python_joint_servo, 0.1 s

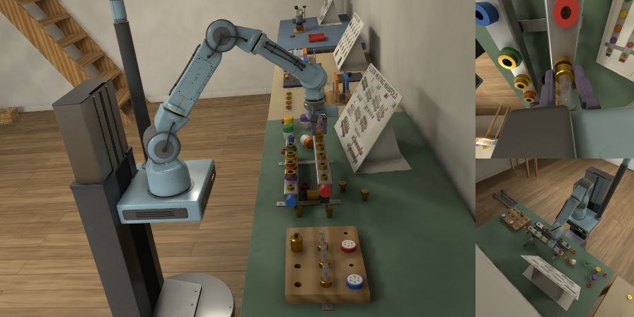R joints -23 33 -16 96 -5 62 -114, 577 107 961, -1 0 -100, 99 16 -1, 26. Torso joints 488. Base. Camera 538 -1337 1591, -15 89 -44, 99 11 -11
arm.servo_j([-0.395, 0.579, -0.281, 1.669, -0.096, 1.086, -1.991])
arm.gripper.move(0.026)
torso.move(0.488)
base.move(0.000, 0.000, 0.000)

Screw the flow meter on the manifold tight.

arm.servo_j([-0.487, 0.603, -0.410, 1.660, -0.011, 1.114, -1.580])
arm.gripper.move(0.000)
